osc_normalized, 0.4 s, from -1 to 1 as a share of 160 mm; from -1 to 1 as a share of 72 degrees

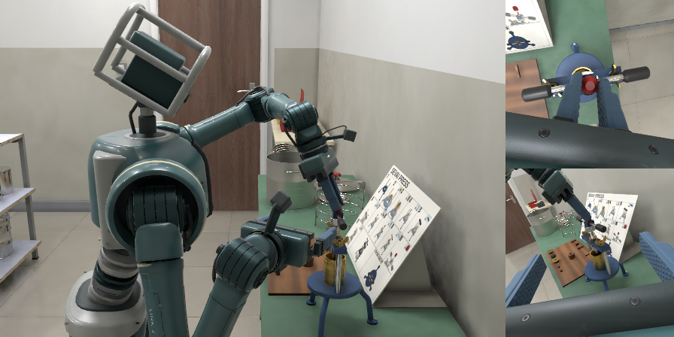R 301 -279 324, 60 80 -7, 80 -61 -3, 110. L 440 -70 292, 36 -22 -91, -52 -86 1, 19. Base. Camera 88 -1098 655, 15 96 -26, 99 -15 0

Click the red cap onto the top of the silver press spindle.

[0.000, 0.000, 0.000, 0.000, 0.000, 0.000, -1.00, 0.001, 0.000, -0.006, 0.008, 0.002, -0.001, 0.45, 0.000, 0.000, 0.000]
